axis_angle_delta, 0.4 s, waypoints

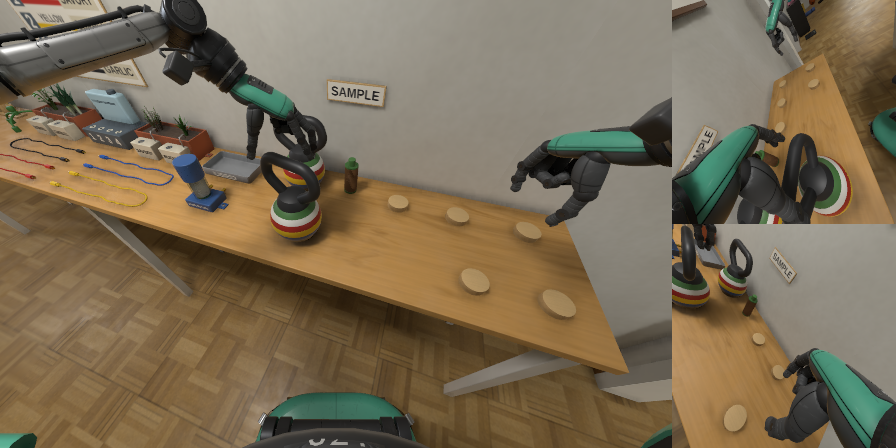R 403 -310 249, -1 0 -100, 98 17 -1, 41, tips 15 8 124, 15 85 125, 6 44 74, -10 40 66, -21 40 60. L 549 110 242, 0 0 -100, -8 100 0, 96, tips 15 13 123, 24 -105 124, 6 -106 125, -10 -41 65, -21 -39 59. Base. Head 0 41. Camera 138 0 493, 66 0 -75, 0 -100 0

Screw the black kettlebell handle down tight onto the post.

right position: 0.0 0.0 0.1; rotation: -0.40 -0.92 0.02 0.1; gripper: 4.1; thumb: 0.0 0.0 0.0; index: 0.0 0.0 0.0; ring: 0.0 0.0 -0.1; little: 0.0 0.0 0.0
left position: -6.9 0.0 2.7; rotation: -0.03 0.03 1.00 15.1; thumb: 0.0 -0.1 0.0; index: -0.1 0.0 0.0; middle: 0.0 0.0 0.0; ring: 0.0 0.1 0.1; little: 0.1 0.1 -0.1
base: 0.0 0.0 0.0
